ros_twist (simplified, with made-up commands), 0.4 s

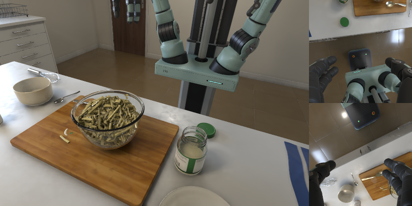R 489 -275 335, 2 0 -100, 50 86 1, 119, tips 0 -73 177, 15 68 178, -15 68 178. L 459 134 409, 1 -18 -98, -7 -98 18, 119, tips 0 73 177, 15 -68 178, -15 -68 178. Camera 1202 176 459, -77 -32 -56, -41 91 5

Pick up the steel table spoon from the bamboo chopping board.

right_twist: {linear: {x: 0.066, y: -0.010, z: -0.065}, angular: {x: 0.07, y: -0.04, z: -1.17}}
right_gripper: {position: 0.092}
right_thumb: {thumb_x: 0.000, thumb_y: 0.025, thumb_z: 0.001}
right_index: {index_x: 0.000, index_y: -0.036, index_z: 0.001}
right_middle: {middle_x: 0.000, middle_y: -0.036, middle_z: 0.001}
left_twist: {linear: {x: 0.075, y: -0.038, z: -0.041}, angular: {x: -0.38, y: -0.06, z: -0.15}}
left_gripper: {position: 0.092}
left_thumb: {thumb_x: 0.000, thumb_y: -0.024, thumb_z: 0.000}
left_index: {index_x: 0.000, index_y: 0.033, index_z: 0.000}
left_middle: {middle_x: 0.000, middle_y: 0.033, middle_z: 0.000}
